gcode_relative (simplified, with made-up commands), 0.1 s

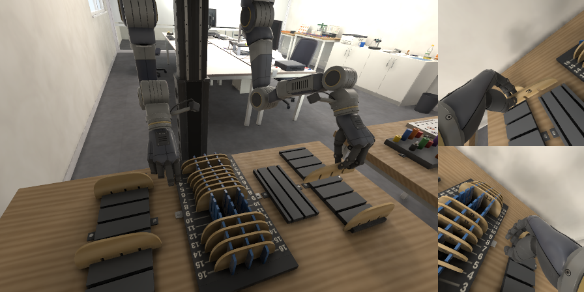R 461 -183 117, 7 2 -100, 100 -2 7, 14, tips 15 32 124, 23 62 126, 6 61 125, -10 40 66, -21 39 59. L 588 276 174, 6 0 -100, -100 0 -6, 1, tips 15 -40 124, 24 -55 125, 6 -56 125, -10 -41 57, -22 -41 51. Base. Camera 877 -217 517, -76 30 -58, 33 94 6

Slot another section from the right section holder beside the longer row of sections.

T1 G91 G1 X-6.1 Y-11.1 Z-0.7 A0.0 B0.0 C0.0 S14.6
T2 G91 G1 X-14.3 Y-18.9 Z-0.2 A0.0 B0.0 C0.0 S0.0
T2 M100 (ring) -0.9 -0.7 -0.5
